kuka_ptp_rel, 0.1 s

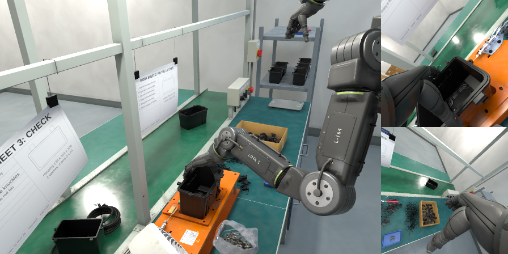R joints 139 8 -113 101 98 -67 89, 474 57 1345, 0 0 -100, 100 0 0, 81, tips 13 -10 103, 18 89 104, 3 90 105, -11 90 102, -24 88 86. L joints -23 21 25 114 6 -66 27, 347 476 941, -3 9 -100, -78 -62 -3, 81, tips 13 14 101, 18 -99 98, 3 -94 103, -11 -94 101, -23 -90 84. Torso joints 906. Camera -404 786 1502, 86 -31 -41, -35 -93 -3

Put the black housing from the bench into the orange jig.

L: PTP_REL {A1 0.08, A2 0.02, A3 -0.05, A4 -0.25, A5 -0.02, A6 0.17, A7 -0.02}
L: SET_ring({ring_x 0.2, ring_y 1.5, ring_z -0.1})
